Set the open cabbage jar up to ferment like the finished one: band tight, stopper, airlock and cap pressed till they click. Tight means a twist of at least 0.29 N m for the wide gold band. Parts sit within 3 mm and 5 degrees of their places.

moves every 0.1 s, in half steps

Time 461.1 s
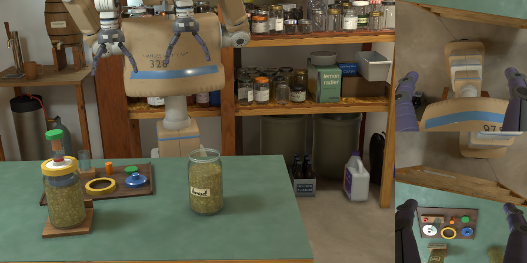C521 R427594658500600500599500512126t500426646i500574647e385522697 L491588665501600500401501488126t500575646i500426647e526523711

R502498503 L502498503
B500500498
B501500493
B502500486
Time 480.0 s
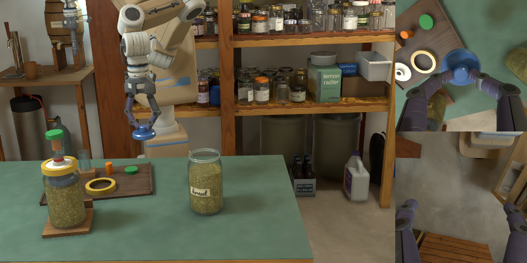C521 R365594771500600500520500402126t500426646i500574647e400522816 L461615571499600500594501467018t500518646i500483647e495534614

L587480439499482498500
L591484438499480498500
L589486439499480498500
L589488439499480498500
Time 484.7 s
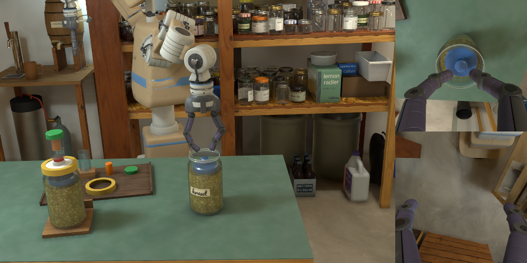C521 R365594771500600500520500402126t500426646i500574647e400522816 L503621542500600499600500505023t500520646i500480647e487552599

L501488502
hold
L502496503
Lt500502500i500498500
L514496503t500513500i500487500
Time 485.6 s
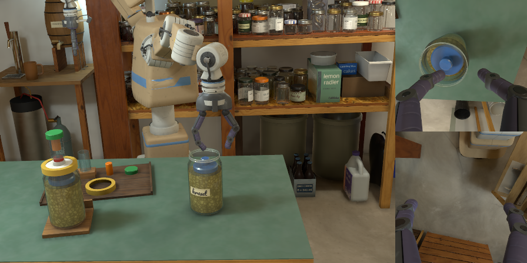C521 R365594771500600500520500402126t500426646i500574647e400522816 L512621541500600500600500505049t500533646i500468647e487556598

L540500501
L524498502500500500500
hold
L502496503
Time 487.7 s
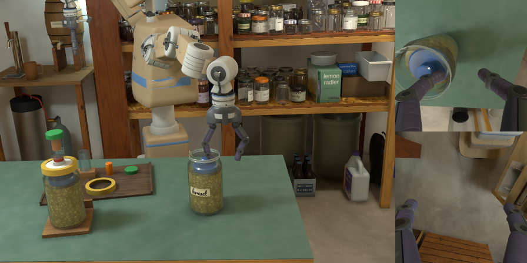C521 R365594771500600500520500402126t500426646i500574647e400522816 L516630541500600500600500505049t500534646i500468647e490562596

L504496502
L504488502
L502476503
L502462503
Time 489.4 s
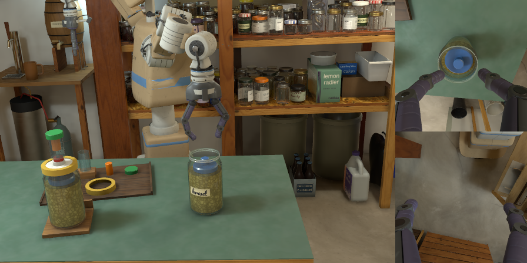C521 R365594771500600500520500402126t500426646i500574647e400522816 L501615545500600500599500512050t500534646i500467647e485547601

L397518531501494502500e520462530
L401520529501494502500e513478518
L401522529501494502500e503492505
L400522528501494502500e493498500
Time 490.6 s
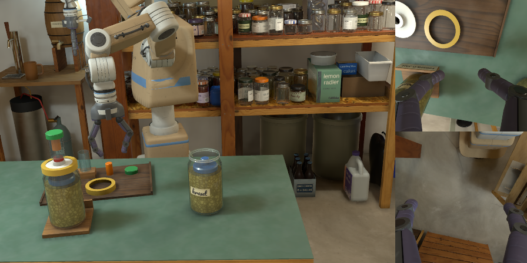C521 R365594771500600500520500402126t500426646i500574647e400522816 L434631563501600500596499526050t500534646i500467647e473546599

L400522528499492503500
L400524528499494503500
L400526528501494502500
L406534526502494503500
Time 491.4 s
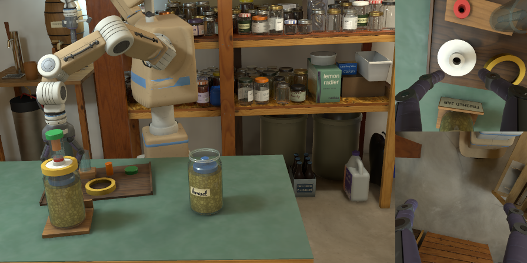C521 R365594771500600500520500402126t500426646i500574647e400522816 L396650573501600500593499537050t500534646i500467647e440556601

L490538503499496503500
L499520503
L501504502
hold
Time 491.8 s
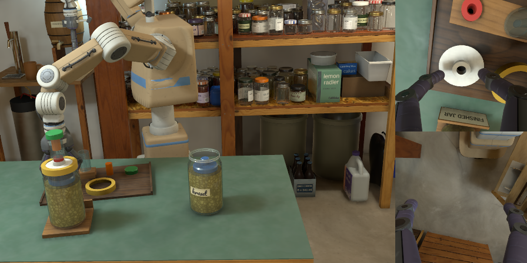C521 R365594771500600500520500402126t500426646i500574647e400522816 L395656573500600500592500539050t500534646i500467647e438559600

L501496502500498500500
hold
hold
L505504501
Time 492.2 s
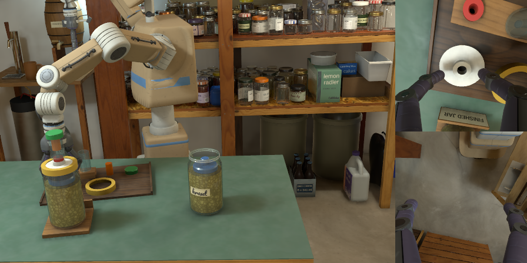C521 R365594771500600500520500402126t500426646i500574647e400522816 L394656573500600500592500539050t500534646i500467647e438559600

L507514500
L505520501
L504518502
L503510501
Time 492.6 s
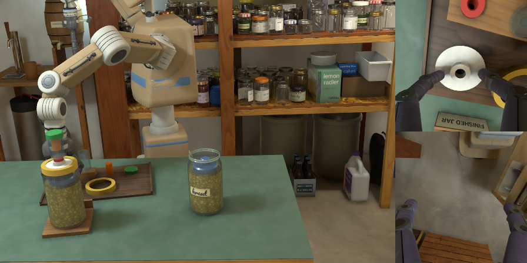C521 R365594771500600500520500402126t500426646i500574647e400522816 L395660573500600500592500539050t500534646i500467647e438562599

L501500502
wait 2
Lt500498500i500502500
Lt500495500i500505500
hold
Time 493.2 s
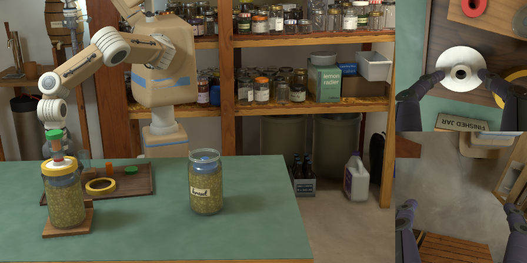C521 R365594771500600500520500402126t500426646i500574647e400522816 L395660573500600500592500539048t500533646i500468646e438562599

Lt500495500i500505500
Lt500495500i500505500
Lt500495500i500505500
Lt500495500i500505500
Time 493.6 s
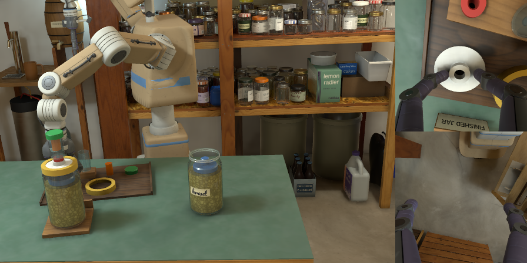C521 R365594771500600500520500402126t500426646i500574647e400522816 L395660573500600500592500539036t500527646i500474646e437562599

Lt500495500i500505500
Lt500495500i500499500
Lt500495500
Lt500495500
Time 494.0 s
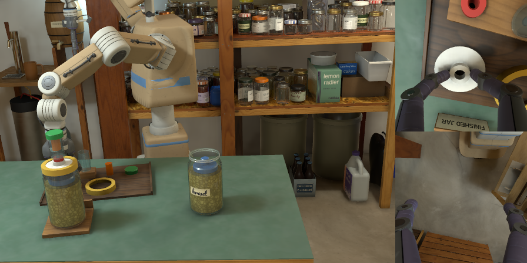C521 R365594771500600500520500402126t500426646i500574647e400522816 L395660573500600500592500539029t500521646i500475647e437562599

Lt500495500
Lt500494500
Lt500498499i500502499
Lt500495497i500511497
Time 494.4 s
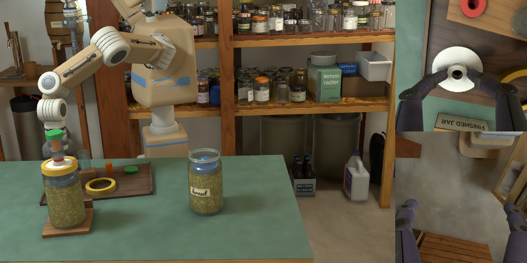C521 R365594771500600500520500402126t500426646i500574647e400522816 L395660573500600500592500539027t500516646i500472647e437562599

Lt500491496i500519495
Lt500488495i500521493
L502488503i500520494
L504476502t500487495i500519494
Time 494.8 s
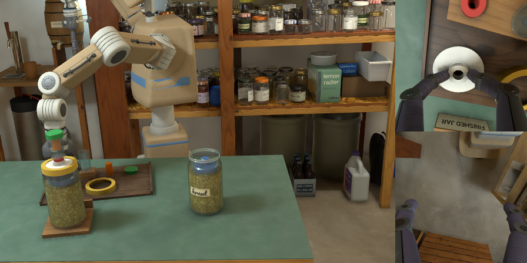C521 R365594771500600500520500402126t500426646i500574647e400522816 L395660573500600500592500539025t500517646i500475646e438562599

L505458501498498501500
L512440500500492500500
L527424495500486500500
L546414491500482500500
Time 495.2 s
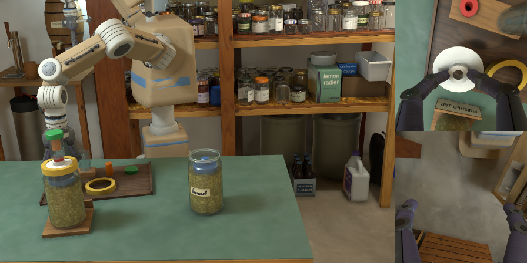C521 R365594771500600500520500402126t500426646i500574647e400522816 L397651572500600500590500543024t500517646i500475646e443555600

L568420485499482498500
L583432478499482498500
L595446476499482498500e571478497
L601454474499482498500e569476503
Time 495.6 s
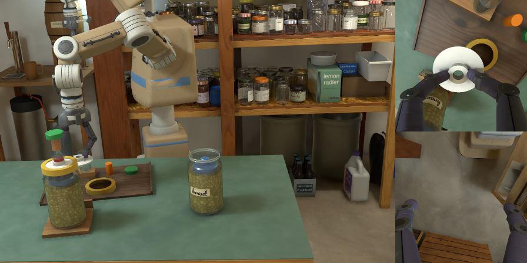C521 R365594771500600500520500402126t500426646i500574647e400522816 L414634567499600500583501556024t500517646i500475646e459549598

L602460476501482497500e564474510
L600464477501482497500e556472515
L604462475499482498500e550468521
L603462473499482498500e544470523
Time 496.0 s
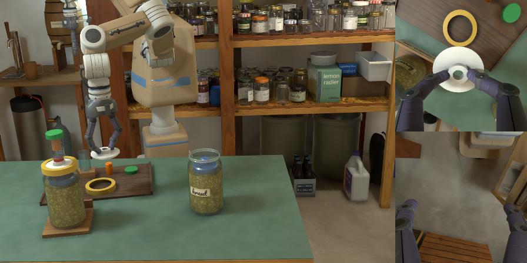C521 R365594771500600500520500402126t500426646i500574647e400522816 L435627561499600500575501566024t500517646i500475646e473543601

L604462475499482498500e537478520
L604462475499482498500
L603462473499482498500
L599462475499482498500
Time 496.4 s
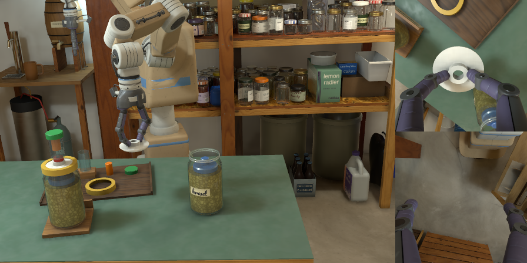C521 R365594771500600500520500402126t500426646i500574647e400522816 L458619555499600500565501576024t500517646i500475646e482540605

L599464475501482497500
L599464475501482497500
L599464475499482498500
L599466475499482498500
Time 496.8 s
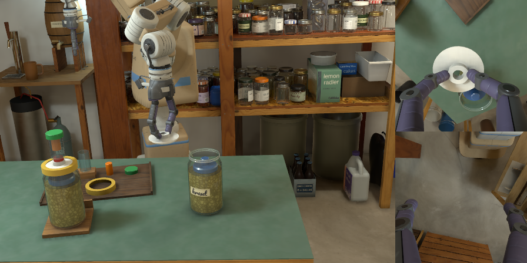C521 R365594771500600500520500402126t500426646i500574647e400522816 L476613549499600500555500583024t500517646i500475646e483539606

L598474476499484498500
L593488477499484498500
L576506482499482498500
L556524488499482498500
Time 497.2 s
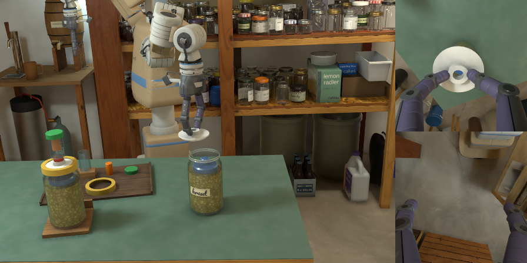C521 R365594771500600500520500402126t500426646i500574647e400522816 L498610543499600500542500591024t500517646i500475646e481546600

L534532494499484498500
L515528498499486498500
L504514502499490498500
hold
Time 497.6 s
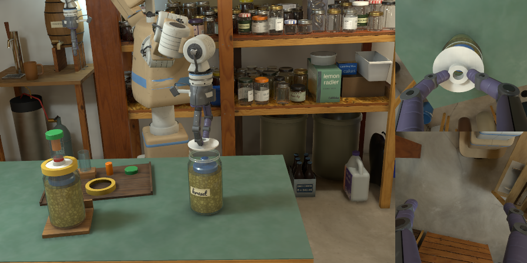C521 R365594771500600500520500402126t500426646i500574647e400522816 L503616542500600500533500594024t500517646i500475646e483551598

L500498504
hold
hold
L503502505
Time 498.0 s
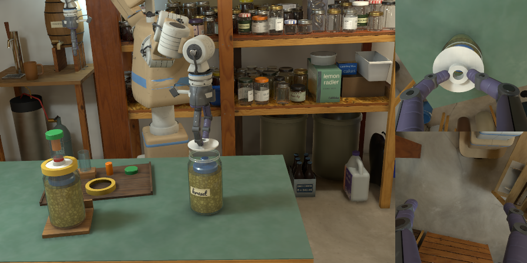C521 R365594771500600500520500402126t500426646i500574647e400522816 L503616542500600500533500594024t500517646i500475646e483551598

L502508508
L502512508
L502516508
L501518506
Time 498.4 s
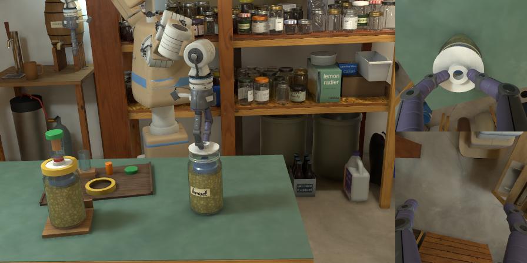C521 R365594771500600500520500402126t500426646i500574647e400522816 L503619543500600500533500594024t500517646i500475646e485552599

L502516503
L502512503
L502510503
hold
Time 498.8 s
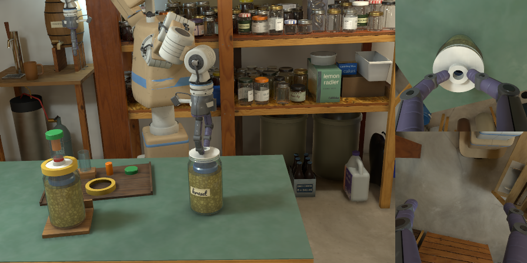C521 R365594771500600500520500402126t500426646i500574647e400522816 L503623543500600500533500594024t500516646i500475646e487553598

L502500503
L502500503
hold
Lt500489496i500517495
L501498502t500495498i500508498
L502496503t500501500i500499500
L502494503t500503500i500497500
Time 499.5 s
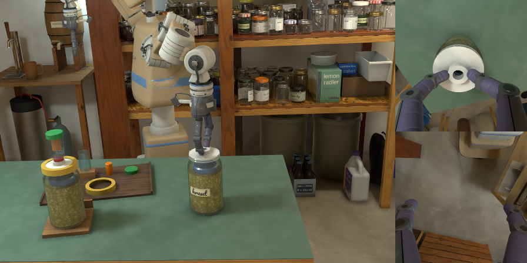C521 R365594771500600500520500402126t500426646i500574647e400522816 L503623543500600500533500594026t500517646i500474646e486553598

L502492503t500504500i500496500
L500484504t500518500i500487500
L496478505t500528500i500477500e493486504
L485480509t500535500i500468500e499476510
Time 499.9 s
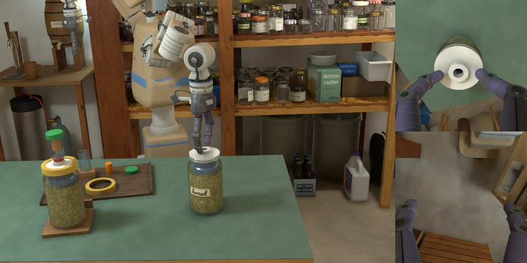C521 R365594771500600500520500402126t500426646i500574647e400522816 L502621543500600500533500594057t500535646i500462647e486551599

L468488517t500526500i500476500e509470518
L447502525500502500500i500488500e519468524
L430514528500504500500e522474524
L419524532499504503500t500502500
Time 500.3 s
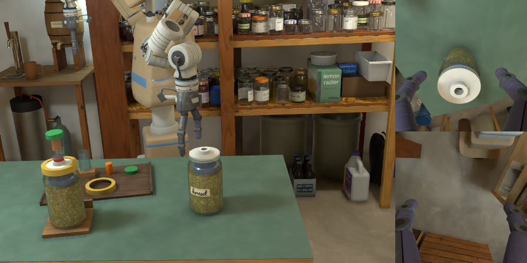C521 R365594771500600500520500402126t500426646i500574647e400522816 L494621546501600500534500594104t500560646i500439647e490544604

L412532536499504503500
L409534536501504502500e507500503
L411534535501504502500e492502495
L409536538501504502500
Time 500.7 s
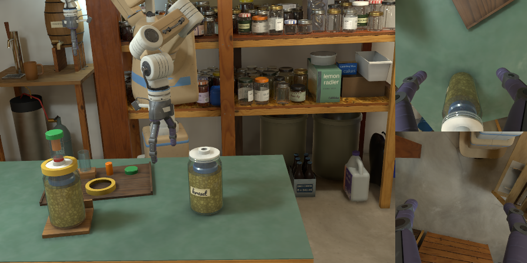C521 R365594771500600500520500402126t500426646i500574647e400522816 L472629554501600500537500593106t500562646i500439647e492544605

L409538538501504502500
L412536536501504502500
L409536536499504503500
L409536536499504503500
